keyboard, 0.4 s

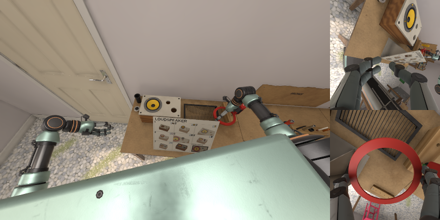R 425 696 371, -2 100 -5, 85 4 53, 126, tips 0 -84 140, 12 83 141, -12 83 141. L -326 611 232, 64 75 19, 69 -66 30, 17, tips 0 17 145, 12 -16 147, -12 -17 147. Base. Camera 1670, 0 86 51, 100 0 0

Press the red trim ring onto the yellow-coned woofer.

R> a5 r83 w26 i2 q3 l1 L> x1
